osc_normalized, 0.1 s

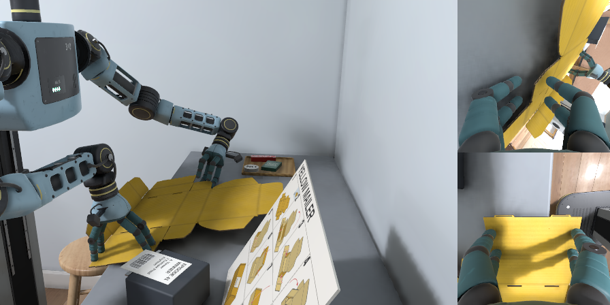R 279 -128 20, 23 -1 -97, -97 6 -23, 112, tips 19 -66 131, 19 65 131, -19 65 131, -19 -64 132. L 428 293 36, -30 -73 -62, -6 -63 77, 36, tips 19 26 131, 19 -26 131, -19 -27 132, -19 26 131. Base. Camera 563 -948 501, -4 96 -28, 100 5 0

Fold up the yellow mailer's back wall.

[0.000, 0.000, 0.000, 0.000, 0.000, 0.000, -1.00, 0.000, 0.000, 0.000, 0.000, 0.000, 0.000, 0.000, 0.000, 0.000, 0.000, -0.007, -0.003, -0.006, -0.061, 0.000, 0.000, 0.000, 0.000, 0.34, 0.000, 0.000, 0.000, 0.000, 0.000, 0.000, 0.000, 0.000, 0.000, 0.000, 0.000, 0.000, 0.000, 0.000, 0.000]
